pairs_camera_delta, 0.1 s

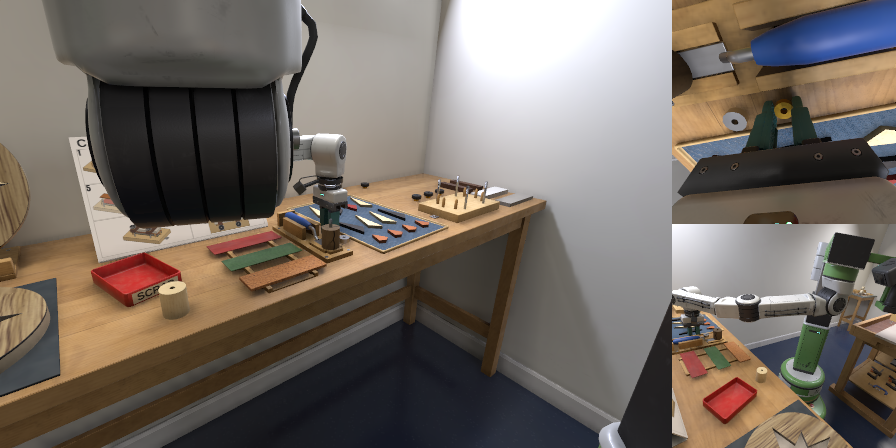R -18 18 961, -2 94 35, -61 -29 74, 23. Base. Camera 367, 2 -94 -35

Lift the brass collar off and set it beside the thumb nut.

position x=+0 y=+1 z=+0 rotation rx=-0.1 ry=+0.1 rz=+0.0 grip=+13 | base forward=+0 left=+0 turn_left=+0.0
